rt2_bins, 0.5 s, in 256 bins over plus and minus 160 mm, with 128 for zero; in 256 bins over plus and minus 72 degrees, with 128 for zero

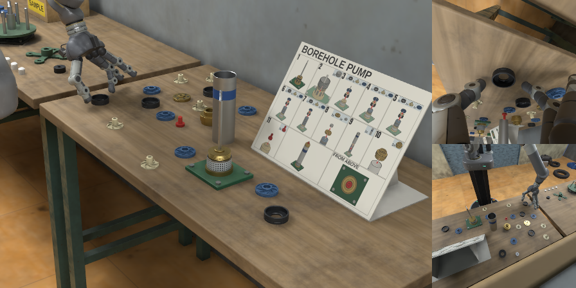R 465 478 36, 20 -36 -91, 87 50 0, 75, tips 0 -50 176, 30 125 157, 0 48 178, -30 125 157. Base. Camera -6 -1420 806, 37 82 -44, 92 -40 2

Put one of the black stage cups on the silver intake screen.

0 128 128 119 128 128 128 129 128 128 128 128 128 128 128 128 128 128 128 128 128 128 128
